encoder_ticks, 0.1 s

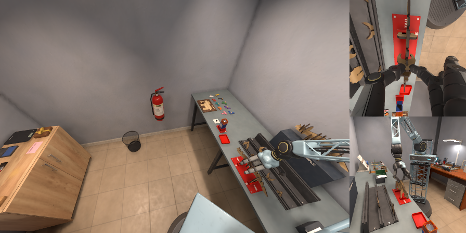R joints 39 42 36 123 -35 25 -114, 600 -42 162, 4 15 -99, -72 69 7, 7, tips 0 -17 175, 30 103 173, 0 13 177, -30 94 176. Torso joints 680. Base. Camera 7 248 979, 59 39 -71, 55 -83 0
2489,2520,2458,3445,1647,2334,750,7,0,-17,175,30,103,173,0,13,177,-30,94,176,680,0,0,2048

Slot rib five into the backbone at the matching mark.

2486,2521,2455,3443,1647,2338,751,4,0,-18,175,30,104,173,0,13,177,-30,94,176,680,0,0,2048
